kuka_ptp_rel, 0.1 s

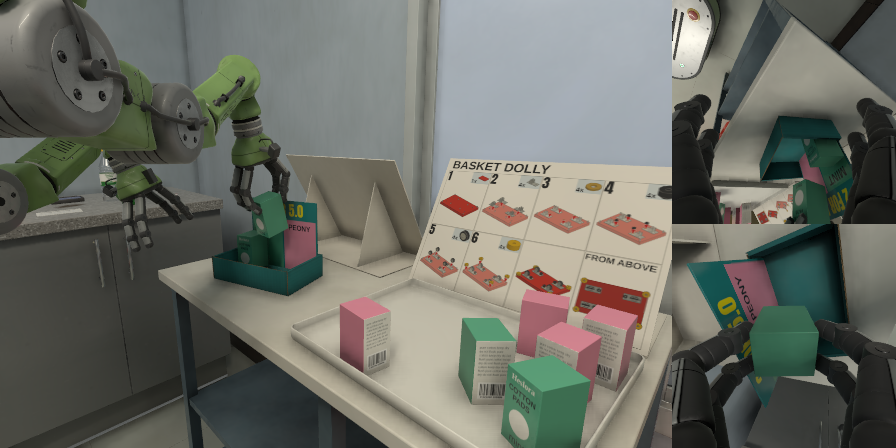R joints -41 4 62 47 131 123 -5, 504 132 180, 26 7 -96, -97 -2 -26, 51, tips 18 -33 146, 18 34 146, -18 34 146, -18 -34 146. L joints 40 -35 36 118 148 140 -53, 337 301 115, 33 -17 -93, 82 55 19, 126, tips 19 74 147, 18 -74 146, -18 -74 146, -18 74 147. Torso joints 752. Base. Camera 51 -587 320, 66 72 -23, 73 -68 -1

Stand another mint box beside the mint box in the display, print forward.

R: PTP_REL {A1 -0.70, A2 0.58, A3 -0.33, A4 -0.59, A5 0.41, A6 -1.11, A7 -2.76}
R: GRIP(36.6)
L: GRIP(125.8)
